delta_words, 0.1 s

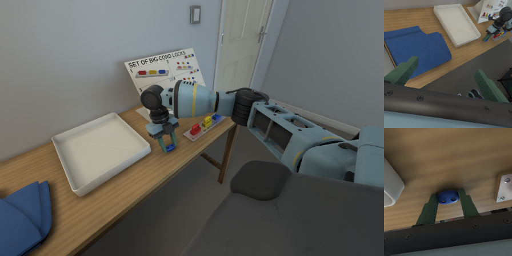R -92 430 396, 17 97 -18, 72 0 69, 40. L -449 135 -97, 7 65 76, 98 -19 7, 110. Base. Head -46 40. Camera 1224, 0 64 76, 100 0 0

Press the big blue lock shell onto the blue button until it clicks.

R left 1 up 1 away 1 tipaway 0 close 10 L right 0
